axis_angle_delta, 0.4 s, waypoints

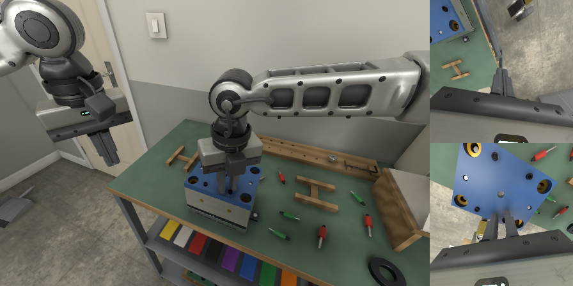R 381 39 139, 0 0 -100, 44 -90 0, 15. L 336 260 221, 1 0 -100, -71 70 -1, 0. Base. Head 11 36. Camera 126 17 444, 79 15 -60, 19 -98 0

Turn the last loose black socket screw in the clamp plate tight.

right position: -0.9 -1.8 0.0; rotation: -0.01 0.02 1.00 8.9; gripper: 1.5
left position: 0.0 0.0 0.0; rotation: -0.51 -0.83 -0.24 0.1; gripper: 0.5
base: 0.0 0.0 0.0
head: -0.1 0.0
